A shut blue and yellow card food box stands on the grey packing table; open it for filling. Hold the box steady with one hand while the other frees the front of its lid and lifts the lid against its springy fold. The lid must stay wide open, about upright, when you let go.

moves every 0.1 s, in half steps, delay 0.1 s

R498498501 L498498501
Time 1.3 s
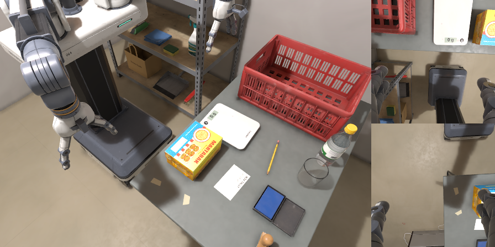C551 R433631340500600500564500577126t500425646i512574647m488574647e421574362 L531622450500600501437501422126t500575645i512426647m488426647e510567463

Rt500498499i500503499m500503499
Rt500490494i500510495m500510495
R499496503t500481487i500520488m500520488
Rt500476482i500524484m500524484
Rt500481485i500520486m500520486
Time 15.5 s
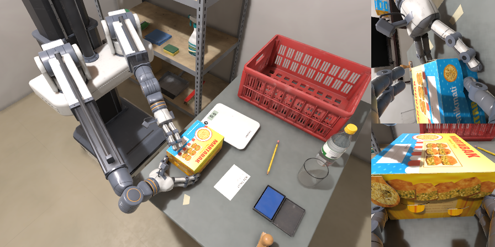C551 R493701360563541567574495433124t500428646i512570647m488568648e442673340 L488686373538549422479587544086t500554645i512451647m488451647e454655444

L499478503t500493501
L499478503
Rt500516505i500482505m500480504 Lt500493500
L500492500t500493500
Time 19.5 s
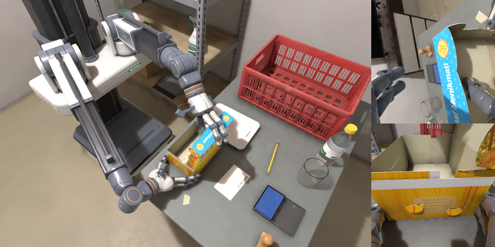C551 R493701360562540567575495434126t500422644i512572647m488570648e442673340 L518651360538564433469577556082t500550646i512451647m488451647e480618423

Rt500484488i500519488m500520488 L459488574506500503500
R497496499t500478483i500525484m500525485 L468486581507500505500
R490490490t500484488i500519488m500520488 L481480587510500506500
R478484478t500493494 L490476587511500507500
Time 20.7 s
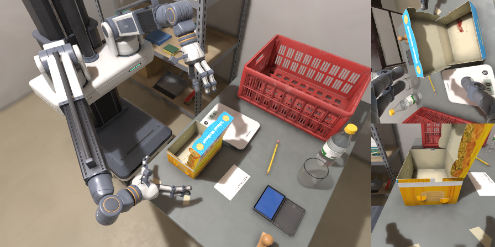C551 R481685347562541567575495434126t500401628i512598632m488598631e432659329 L514636402531578446461562568082t500550646i512451647m488451647e480600452

hold
L499498503
hold
hold
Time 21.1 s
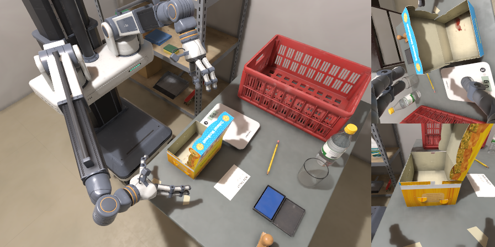C551 R481685347562541567575495434126t500401628i512598632m488598631e432659329 L514636402531579446461562569082t500550646i512451647m488451647e480599452

hold
L501498502
hold
hold
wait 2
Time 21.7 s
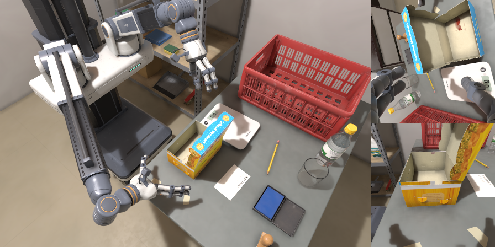C551 R481685347562541567575495434126t500401628i512598632m488598631e432659329 L514636402531579447461562569082t500550646i512451647m488451647e481599452

hold
hold
hold
hold
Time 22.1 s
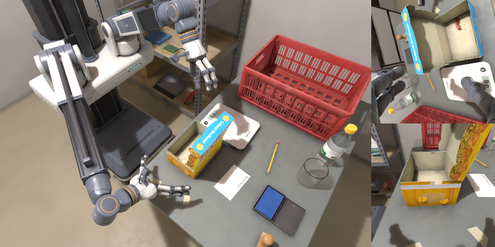C551 R481685347562541567575495434126t500401628i512598632m488598631e432659329 L514636402531579447461562569082t500550646i512451647m488451647e481599452

hold
hold
hold
hold
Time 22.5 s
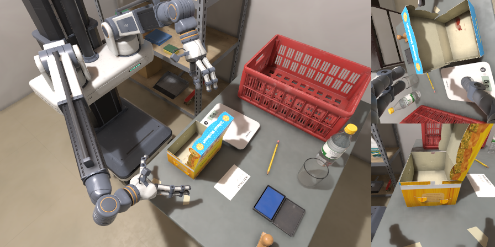C551 R481685347562541567575495434126t500401628i512598632m488598631e432659329 L514636402531579447461562569082t500550646i512451647m488451647e481599452

done
